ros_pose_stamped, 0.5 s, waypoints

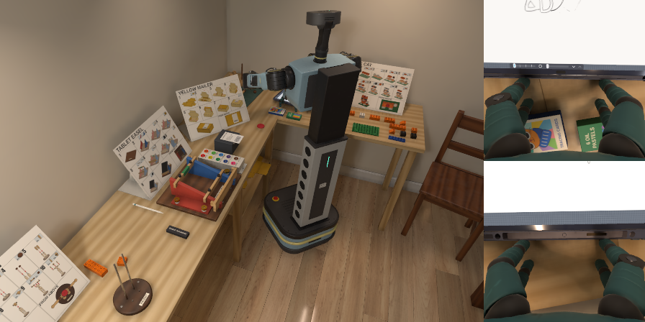R 559 -312 28, -13 19 -97, 84 55 -1, 100, tips 18 -58 131, 19 58 131, -19 58 131, -19 -58 131. L 402 -78 24, 13 -18 -97, -83 -56 0, 100, tips 18 58 131, 19 -58 131, -19 -58 131, -19 58 131. Base. Camera -1316 1054 1212, 70 -32 -64, -41 -91 1
right_pose: {position: {x: 0.5587, y: -0.3122, z: 0.0275}, orientation: {x: -0.473, y: -0.873, z: -0.053, w: 0.104}}
right_gripper: {position: 0.1002}
right_thumb: {thumb_x: 0.0176, thumb_y: -0.0582, thumb_z: 0.1313}
right_index: {index_x: 0.0186, index_y: 0.0582, index_z: 0.1308}
right_middle: {middle_x: -0.0186, middle_y: 0.0578, middle_z: 0.1313}
right_ring: {ring_x: -0.0186, ring_y: -0.0582, ring_z: 0.1311}
left_pose: {position: {x: 0.4021, y: -0.0776, z: 0.0238}, orientation: {x: 0.878, y: -0.466, z: 0.100, w: 0.051}}
left_gripper: {position: 0.0998}
left_thumb: {thumb_x: 0.0177, thumb_y: 0.0580, thumb_z: 0.1307}
left_index: {index_x: 0.0186, index_y: -0.0580, index_z: 0.1313}
left_middle: {middle_x: -0.0186, middle_y: -0.0582, middle_z: 0.1309}
left_ring: {ring_x: -0.0186, ring_y: 0.0580, ring_z: 0.1310}
base: {forward: 0.0000, left: 0.0000, turn_left: 0.000}

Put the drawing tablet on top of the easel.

right_pose: {position: {x: 0.5552, y: -0.3019, z: 0.0308}, orientation: {x: -0.463, y: -0.877, z: -0.059, w: 0.115}}
right_gripper: {position: 0.0994}
right_thumb: {thumb_x: 0.0227, thumb_y: -0.0593, thumb_z: 0.1308}
right_index: {index_x: 0.0186, index_y: 0.0561, index_z: 0.1318}
right_middle: {middle_x: -0.0186, middle_y: 0.0579, middle_z: 0.1309}
left_pose: {position: {x: 0.4074, y: -0.0855, z: 0.0318}, orientation: {x: 0.876, y: -0.464, z: 0.114, w: 0.064}}
left_gripper: {position: 0.1015}
left_thumb: {thumb_x: 0.0232, thumb_y: 0.0573, thumb_z: 0.1306}
left_index: {index_x: 0.0186, index_y: -0.0602, index_z: 0.1303}
left_middle: {middle_x: -0.0186, middle_y: -0.0578, middle_z: 0.1312}
left_ring: {ring_x: -0.0186, ring_y: 0.0579, ring_z: 0.1311}
